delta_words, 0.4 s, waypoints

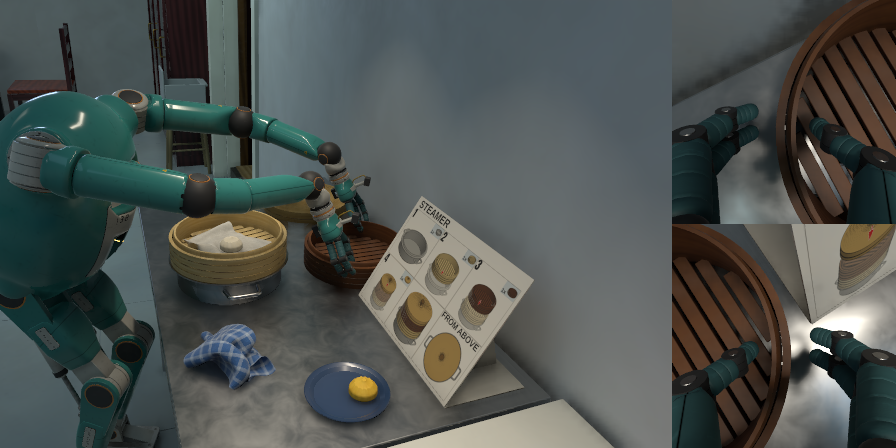R 73 697 1261, 47 88 -8, -16 0 -99, 48, tips 0 -33 146, 12 33 147, -12 32 147. L 115 702 1537, 46 89 -7, -15 1 -99, 48, tips 0 33 145, 12 -32 147, -12 -32 146. Base. Camera 764, 2 42 91, 100 -6 0

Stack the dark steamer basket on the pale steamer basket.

R down 14 away 1 tipaway 0 open 1t500500500i500500500m500500500 L down 12 tipaway 0 open 1t500500500i500500500m500500500 B500500500
